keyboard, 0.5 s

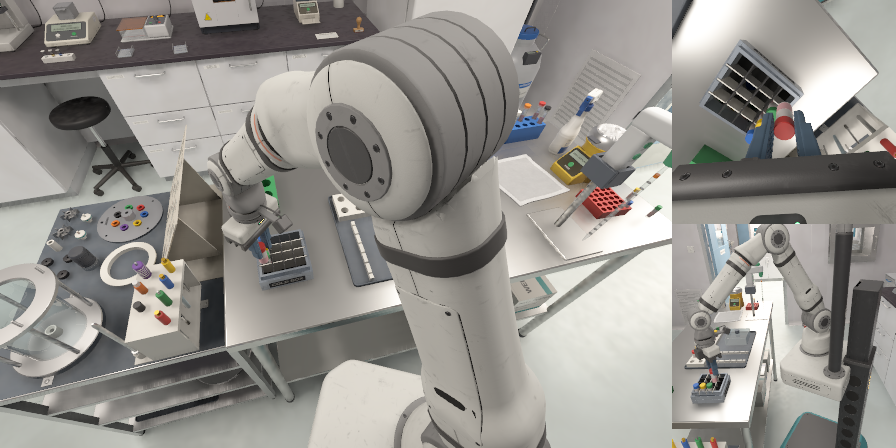R -162 552 379, 0 100 0, -50 0 -87, 21. Base. Head 13 51. Camera 700, 0 78 63, 100 0 0

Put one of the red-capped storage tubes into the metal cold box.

> a1 f22 s1 x5
